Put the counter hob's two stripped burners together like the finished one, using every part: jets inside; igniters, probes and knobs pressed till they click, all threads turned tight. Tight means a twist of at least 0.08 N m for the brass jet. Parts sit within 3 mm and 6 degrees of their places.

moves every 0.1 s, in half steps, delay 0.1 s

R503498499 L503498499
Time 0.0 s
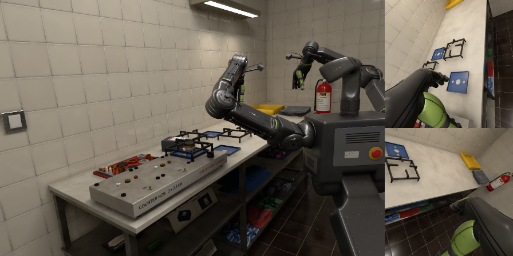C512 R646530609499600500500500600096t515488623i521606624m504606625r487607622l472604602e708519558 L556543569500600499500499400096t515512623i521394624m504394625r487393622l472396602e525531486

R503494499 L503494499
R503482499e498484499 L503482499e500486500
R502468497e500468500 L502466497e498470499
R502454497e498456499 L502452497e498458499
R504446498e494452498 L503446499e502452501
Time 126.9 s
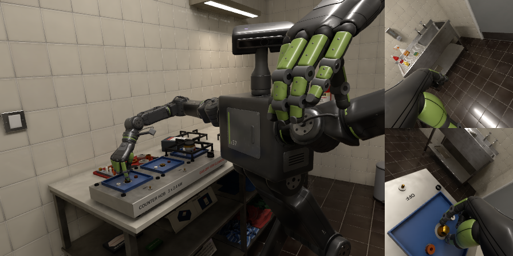C512 R427600492500600500462500408000t502536624i528556625m506545572r490541563l479540557e484542571 L539514327501600501588499548096t515512623i521394624m504394625r487393622l472396602e621509349

Rt508509499i495492498
Rt507505500i496495499
Rt507504500
Rt508504499i497496498
Rt509504499i496496498
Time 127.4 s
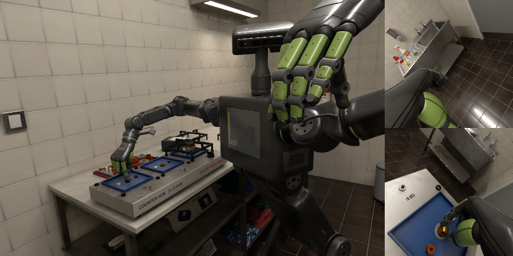C512 R428599492500600500462500408000t506537625i525555626m506545572r490541563l479540557e484542571 L539514327501600501588499548096t515512623i521394624m504394625r487393622l472396602e621509349

Rt509505498i495496497
Rt509506498i495495497
Rt509507498i496494498
Rt509508498i497493498
hold
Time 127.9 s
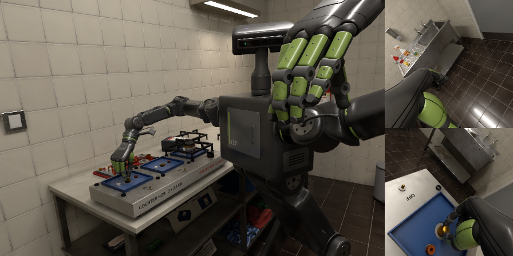C512 R427600492500600500462500408003t512534625i517560626m506545572r490541563l479540557e484542571 L539514327501600501588499548096t515512623i521394624m504394625r487393622l472396602e621509349

Rt504499500i498501500
Rt503496499i499504499
Rt501495499
Rt496497500i504502500
Rt490501500i509499500
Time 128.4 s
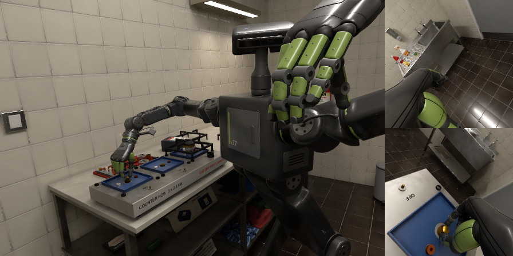C512 R427600492500600500462500408009t516530624i516563625m506545572r490541563l479540557e484542571 L539514327501600501588499548096t515512623i521394624m504394625r487393622l472396602e621509349

Rt488505500i512496500
Rt490507500i510494500
Rt496507500i503493500
Rt503508500i497492499
Rt507509499i494491498
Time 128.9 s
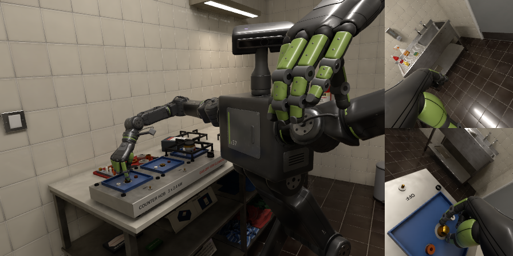C512 R427600492500600500462500408000t503537625i528555626m506545572r490541563l479540557e484542571 L539514327501600501588499548096t515512623i521394624m504394625r487393622l472396602e621509349

Rt508505499
Rt508504499i497496498
Ri497496498
Rt508504499i496496498
Rt509505499i496495498
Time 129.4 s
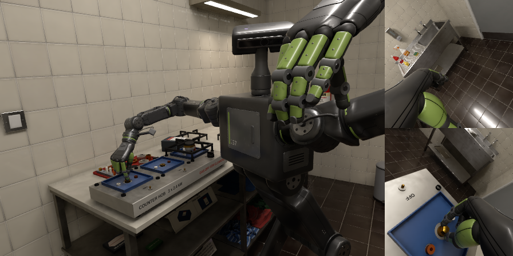C512 R427600492500600500462500408000t506536625i524556626m506545572r490541563l479540557e484542571 L539514327501600501588499548096t515512623i521394624m504394625r487393622l472396602e621509349

Rt509506498i495495497
Rt510506498
Ri496493498
Rt508508498
Rt504500500i498500500
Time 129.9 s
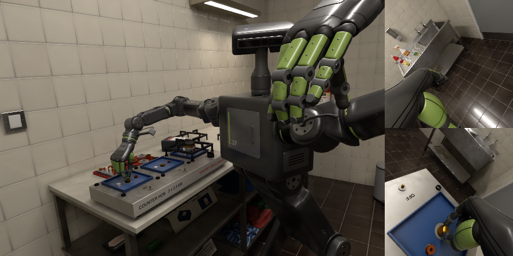C512 R427600492500600500462500408004t514533625i516560626m506545572r490541563l479540557e484542571 L539514327501600501588499548096t515512623i521394624m504394625r487393622l472396602e621509349

Rt503497499i499503499
Rt501495499i499504499
Rt498497500i502503500
Rt492499500i507501500
Rt488504500i511497500
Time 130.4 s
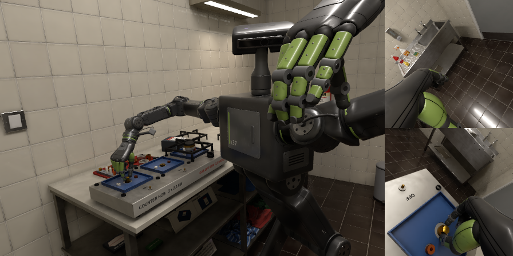C512 R427600492500600500462500408010t513529625i518564626m506545572r490541563l479540557e484542571 L539514327501600501588499547096t515512623i521394624m504394625r487393622l472396602e621509349

R500500500t488507500i511494500
Rt494507500i506493500
Rt501508500i500492499
Rt506509499i495491498
Rt508508499i495492498
